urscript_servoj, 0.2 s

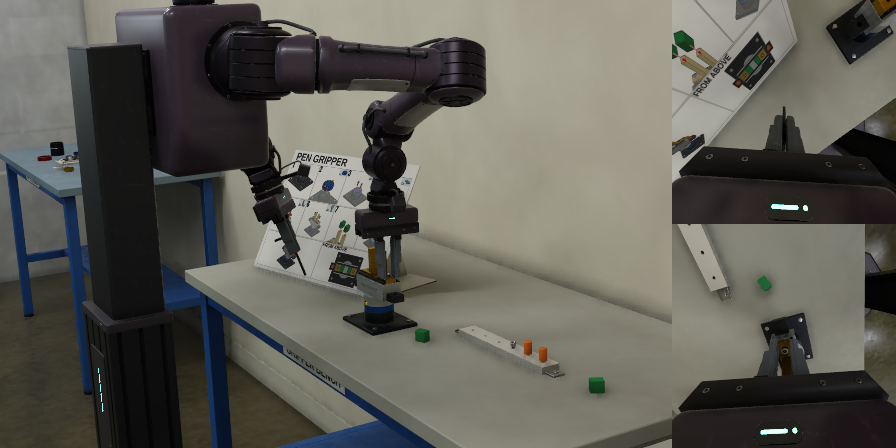R joints 85 25 -111 108 -70 -11 93, 375 -66 114, 0 -1 -100, -98 19 0, 15. L joints 79 84 -120 133 -36 -25 -100, 321 236 110, 25 -23 -94, -65 -76 1, 5. Torso joints 829. Base. Camera -551 -1636 621, 45 86 -22, 88 -47 -5
servoj([1.4863, 0.4294, -1.9318, 1.8856, -1.2186, -0.1972, 1.6231]) # right
rq_move(219) # right
servoj([1.3796, 1.4742, -2.0966, 2.3188, -0.6235, -0.4399, -1.7458]) # left
rq_move(244) # left
set_torso([0.829])
set_base([0.000, 0.000, 0.0000])

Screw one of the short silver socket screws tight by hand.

servoj([1.5418, 0.4135, -1.9977, 1.8905, -1.1551, -0.1642, 1.1456]) # right
servoj([1.3801, 1.4742, -2.0962, 2.3198, -0.6246, -0.4403, -1.7450]) # left
rq_move(254) # left
set_base([0.000, 0.000, 0.0003])
